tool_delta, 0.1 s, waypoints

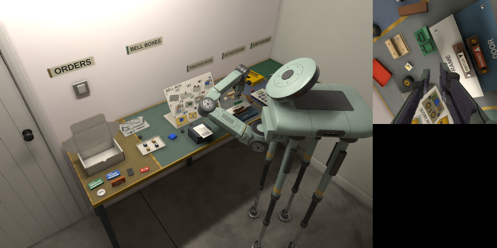R 328 1100 1576, -4 96 27, 15 27 -95, 18. Base. Camera 1221, -1 65 76, 100 2 0

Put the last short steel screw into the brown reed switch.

R509471503511501500500 B500500500
